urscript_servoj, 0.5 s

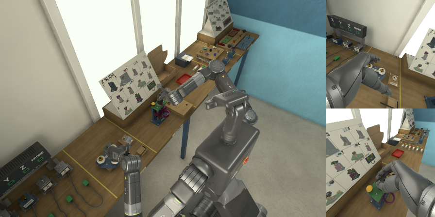R joints 113 26 -102 112 -122 100 -17, 527 -93 213, 56 25 -79, 40 -91 0, 4, tips 15 37 124, 24 57 126, 6 56 125, -10 40 66, -21 39 60. L joints 12 61 13 137 52 -76 94, 440 303 214, 49 -59 -64, -77 -64 0, 96, tips 15 12 123, 21 -106 124, 4 -106 125, -13 -107 122, -28 -104 102. Torso joints 282. Base. Camera -135 555 1145, 47 -48 -74, -73 -68 -2
servoj([1.9673, 0.4495, -1.7725, 1.9600, -2.1241, 1.7388, -0.3046]) # right
rq_move(244) # right
set_thumb([0.015, 0.037, 0.124]) # right
set_index([0.024, 0.057, 0.126]) # right
set_middle([0.006, 0.056, 0.125]) # right
set_ring([-0.010, 0.040, 0.066]) # right
set_little([-0.021, 0.039, 0.060]) # right
servoj([0.2035, 1.0707, 0.2344, 2.3851, 0.9051, -1.3252, 1.6488]) # left
rq_move(0) # left
set_thumb([0.015, 0.012, 0.123]) # left
set_index([0.021, -0.106, 0.124]) # left
set_middle([0.004, -0.106, 0.125]) # left
set_ring([-0.013, -0.107, 0.122]) # left
set_little([-0.028, -0.104, 0.102]) # left
set_torso([0.282])
set_base([0.000, 0.000, 0.0000])

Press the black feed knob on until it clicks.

servoj([1.9606, 0.4484, -1.7773, 1.9621, -2.1314, 1.7369, -0.2979]) # right
rq_move(255) # right
set_thumb([0.020, 0.077, 0.105]) # right
set_index([0.019, 0.034, 0.117]) # right
set_middle([0.004, 0.035, 0.115]) # right
set_ring([-0.010, 0.040, 0.063]) # right
set_little([-0.020, 0.039, 0.057]) # right
servoj([0.2038, 1.0705, 0.2339, 2.3856, 0.9043, -1.3252, 1.6490]) # left
set_base([0.000, 0.000, -0.0005])
